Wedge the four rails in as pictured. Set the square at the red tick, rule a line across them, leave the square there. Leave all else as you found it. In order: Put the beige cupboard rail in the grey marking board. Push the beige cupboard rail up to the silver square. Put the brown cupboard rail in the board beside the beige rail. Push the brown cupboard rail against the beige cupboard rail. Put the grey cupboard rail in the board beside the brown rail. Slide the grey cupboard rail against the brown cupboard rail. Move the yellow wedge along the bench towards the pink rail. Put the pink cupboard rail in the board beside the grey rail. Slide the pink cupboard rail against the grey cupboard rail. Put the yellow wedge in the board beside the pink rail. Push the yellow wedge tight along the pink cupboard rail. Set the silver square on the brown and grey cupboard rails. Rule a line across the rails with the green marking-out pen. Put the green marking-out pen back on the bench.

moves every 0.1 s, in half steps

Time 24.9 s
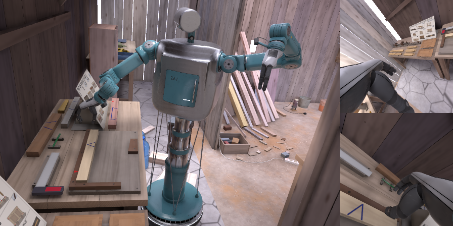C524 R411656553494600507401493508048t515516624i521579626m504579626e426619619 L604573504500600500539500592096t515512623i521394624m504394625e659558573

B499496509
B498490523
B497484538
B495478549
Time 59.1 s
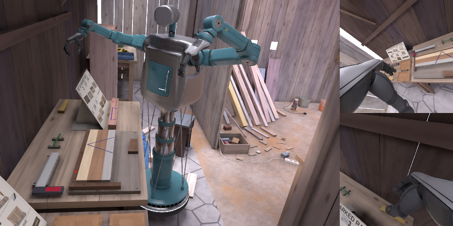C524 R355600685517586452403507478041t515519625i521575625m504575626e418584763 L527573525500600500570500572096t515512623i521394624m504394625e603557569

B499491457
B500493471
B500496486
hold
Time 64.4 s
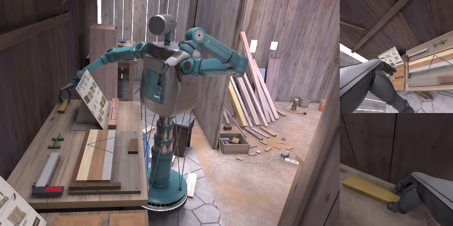C524 R332692693512586451401507487023t515527625i521565626m504565627e405614749 L511586527500600500576500565096t515512623i521394624m504394625e591571563

Rt502520493i500490496m500494496
Rt503534486i499483493m500490495
Rt504536484i499479492m500488495
Rt502529489i499482494m500489496
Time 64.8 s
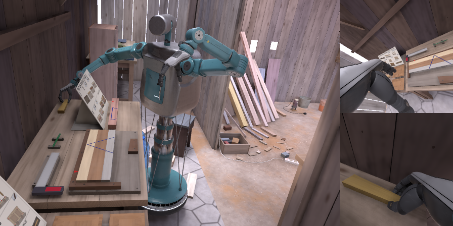C524 R332693693513586451401507487020t516530624i521564625m504565625e405614749 L511587527500600500576500565096t515512623i521394624m504394625e591571563

R500494500
R500486500t503531487i499480492m500488495
R498468501t503530488i499481493
R500450500t502525491i499484494m501490496
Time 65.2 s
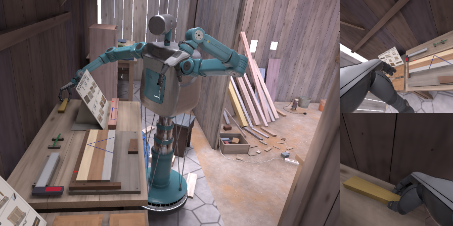C524 R332689693513586451401507487020t516530624i521564625m503564625e405612751 L511587527500600500576500565096t515512623i521394624m504394625e591571563

R501430502
R501414502t502527490i499483494
R500400504t503530488i499481493m500489496
R503392508t503533486i499479492m500488496
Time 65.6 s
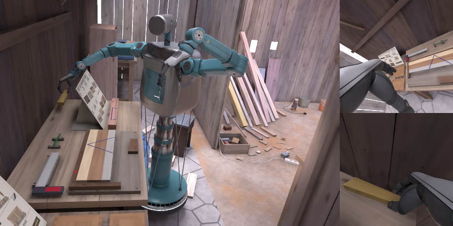C524 R332672694512587452401507487020t516529624i521564625m504564625e407603757 L511587527500600500576500565096t515512623i521394624m504394625e591571563

R503386509t504535485i499478491m500487495
R504384511
R509382514
R516384513
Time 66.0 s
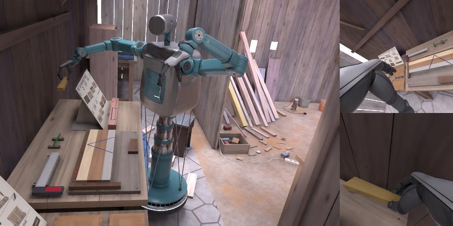C524 R333647696512587451401507487020t516530624i522564625m504564625e411594763 L511587527500600500576500565096t515512623i521394624m504394625e591571563

R528390513
R541396513e530472529
R556402513e540478534
R564410513e544476533
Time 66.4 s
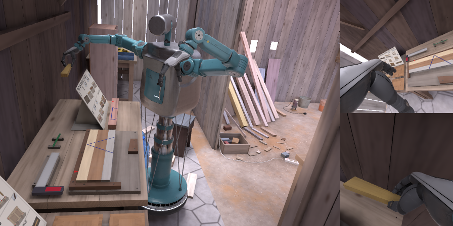C524 R342624699512587451401507487020t516530624i522564625m504564625e418588769 L511587527500600500576500565096t515512623i521394624m504394625e591571563

R559426510e540480528
R550444507
R534462505
R520476501
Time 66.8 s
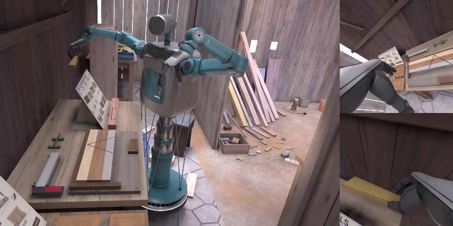C524 R352612701512587452401507487020t516530624i522564625m504564625e425584774 L511587527500600500576500565096t515512623i521394624m504394625e591571563

R509488501
hold
hold
hold
B501502500
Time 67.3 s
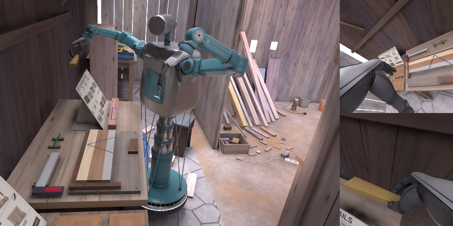C524 R353610701513586451401507487020t516530624i522564625m504564625e426584774 L511587527500600500576500565096t515512623i521394624m504394625e591571564

B503506499
B506512498
B510519497
B513526497
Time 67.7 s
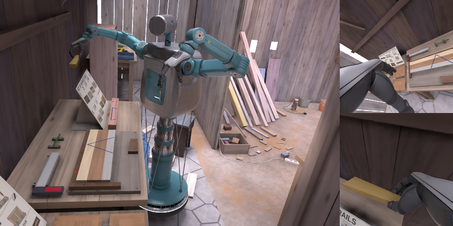C524 R355610697513586451401507487020t516530624i522564625m504564625e428584769 L512586522500600500577500564096t515512623i521394624m504394625e592571557

B516531496
B519536495
B521541494
B524546493
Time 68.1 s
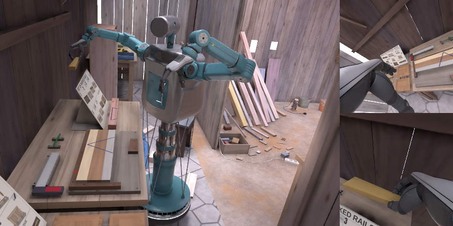C524 R359610682512586451401507489020t516530624i522564625m504564625e433584753 L513586505500600500577500563096t515512623i521394624m504394625e594571539

B526550492
B528554492
B529557492
B530559492
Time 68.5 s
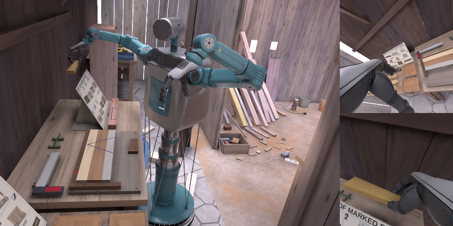C524 R366610659511586451401507491020t516530624i522564625m504564625e441584729 L515586478500600500579500561096t515512623i521394624m504394625e597571510

B531560491
B532561491
B532561491
B531561491
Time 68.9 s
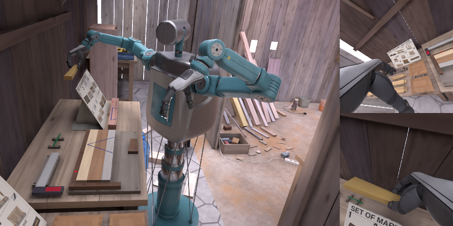C524 R372610633509586450400507494020t516530624i522564625m504564625e450584700 L517587448500600500581500559096t515512623i521394624m504394625e599571478

B531560491
B530558492
B529556492
B527553492
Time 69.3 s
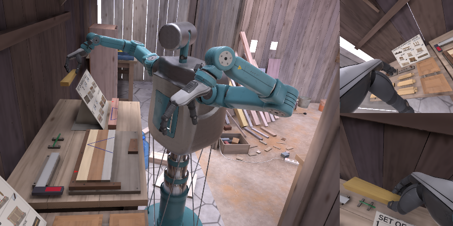C524 R378610607508586450400507497020t516530624i522564625m504564625e457584673 L517587418500600500582500557096t515512623i521394624m504394625e600571447

B526549493
B523545493
B521540494
B518535495
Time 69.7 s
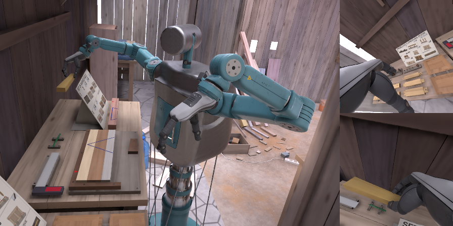C524 R382610587507586450400507499020t516530624i522564625m504564625e462584652 L517587396500600500583500555096t515512623i521394624m504394625e601571422

B515530496
B512524496
B509518497
B506511499
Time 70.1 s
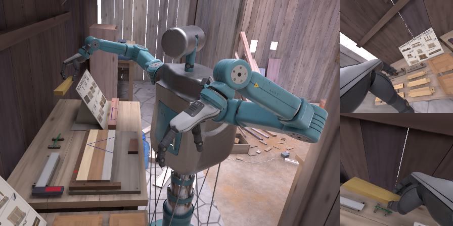C524 R384610577506586450400507500020t516530624i522564625m504564625e465584640 L517587383500600500584500554096t515512623i521394624m504394625e601571409

B503505500
hold
hold
hold
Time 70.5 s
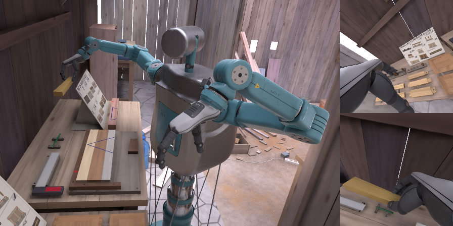C524 R384610576506586450400507500020t516530624i522564625m504564625e465584639 L517586382500600500584500554096t515512623i521394624m504394625e601571408

hold
R504504503500494500500
R510508506500488500500
R517516511500476500500
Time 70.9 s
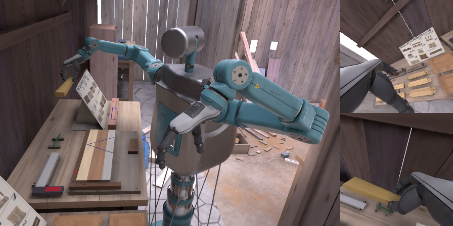C524 R385611576508587451400507495020t516530624i522564625m504564625e466584639 L517587382500600500584500554096t515512623i521394624m504394625e601571408

R525524516500466500500
R535534522500454500500
R540538524497446499500
R543540525497444499500
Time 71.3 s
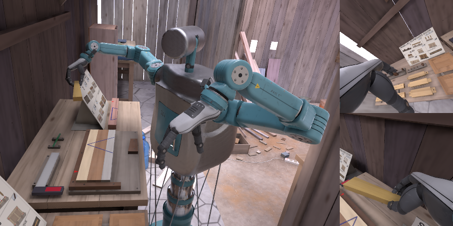C524 R392618581524586455407507464020t516530624i522564625m504564625e469584640 L517587382500600500584500554096t515512623i521394624m504394625e601571408

R543540525500442500500t503534485i498477491m501487495
R543542525500442500500
R542542523500442500500
R542542523500442500500
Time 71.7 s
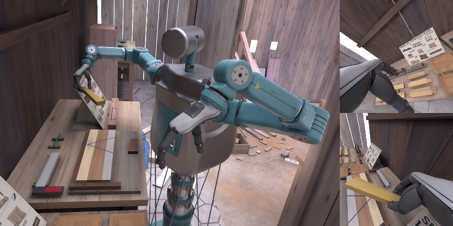C524 R402627586540586469430507429020t516530624i519564625m504564625e467587639 L517587382500600500584500554096t515512623i521394624m504394625e601571408

R544540524502442499500
R546540523502442499500
R546542523500442500500
R543542522500442500500
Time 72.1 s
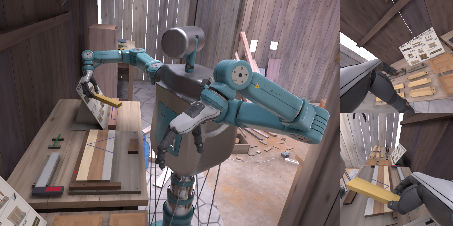C524 R412636592549586488466507406020t516530624i519565625m504564625e463588638 L517587382500600500584500554096t515512623i521394624m504394625e601571408

R545542521502442499500
R546540523502442499500
R546540523500442500500
R548540522500442500500
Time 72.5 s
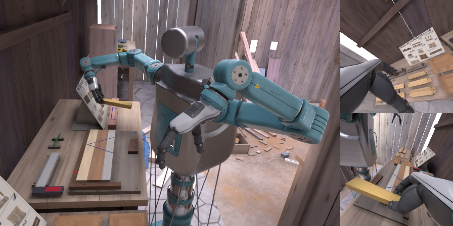C524 R422645598549587510508507401020t516530624i519565625m504564625e459589636 L517587382500600500584500554096t515512623i521394624m504394625e601571408

R548542522502442499500
R548542522502444499500
R548540522500444500500
R549540524499444498500
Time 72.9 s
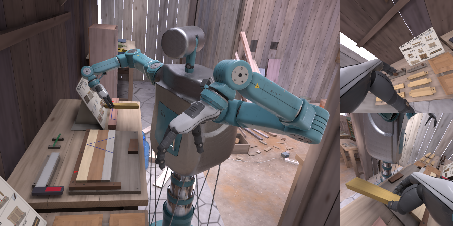C524 R432654604540587530549507413020t516530624i519565625m504564625e459590636 L517587382500600500584500554096t515512623i521394624m504394625e601571408

R549540524501442497500t502534485
R549540524502442499500
R549540524500444500500
R549540524500446500500e507504505
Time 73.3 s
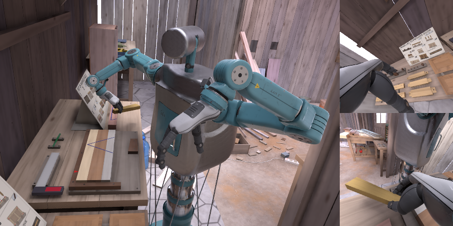C524 R442663610524586544581507442020t515530624i519564625m504564625e459590636 L517587382500600500584500554096t515512623i521394624m504394625e601571408

R546542523500448500500
R537546519500458500500
R530552514500470500500
R517556507500482500500
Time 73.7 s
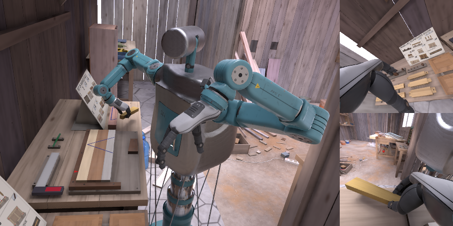C524 R450673615509586549595507470020t515530624i519564625m504564625e459591636 L517587382500600500584500554096t515512623i521394624m504394625e601571408

R508558503500490500500
R503554501
R500548500
R500540500
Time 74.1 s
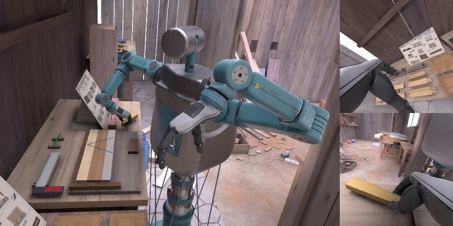C524 R451685615507586550596507474020t515530624i519564625m504564625e454595633 L517587382500600500584500554096t515512623i521394624m504394625e601571408

R500534500
R500526500
R500520500
R500514500t501533485i501477490
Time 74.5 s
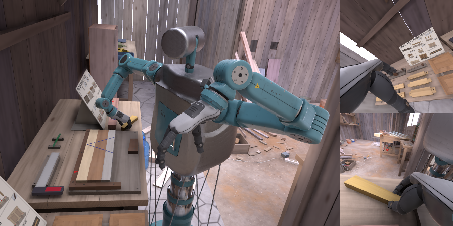C524 R451691615507586550596507474020t515530624i519564625m504564625e452598631 L517587382500600500584500554096t515512623i521394624m504394625e601571408

R500510500t501526490i501482493m500490496
Rt500509498i500494499m500497499
Rt501500500i499501500m500501500
Rt501500500i499502500
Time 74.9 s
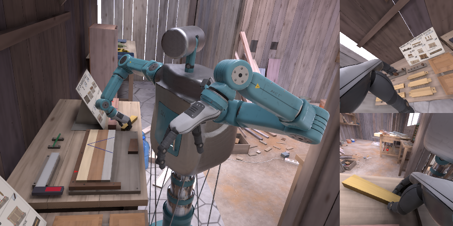C524 R451692615507586550596507474023t515527625i520565625m504565625e451598630 L517587382500600500584500554096t515512623i521394624m504394625e601571408

Rt501499500i499503500m500502500
Rt500499499i499503500m500503500
Rt500495499i500506500m500506500
Rt500492499i501506500m500509500
Rt500494500i502504500m500510500
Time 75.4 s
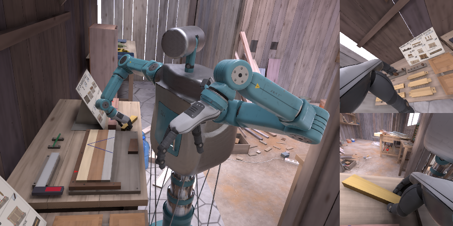C524 R451693615507586550596507474032t515523624i519571625m504569625e451598630 L517587382500600500584500554096t515512623i521394624m504394625e601571408

Rt500497500m500508500
Rm500506500
Rt500501501m500504501
Rm500502501
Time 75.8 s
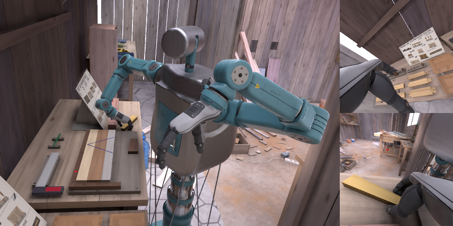C524 R451692615507586550596507474039t515520624i521572625m504576625e451598630 L517587382500600500584500554096t515512623i521394624m504394625e601571408

hold
Rm499500501
R500500500
R500494500m499499501
R500486500
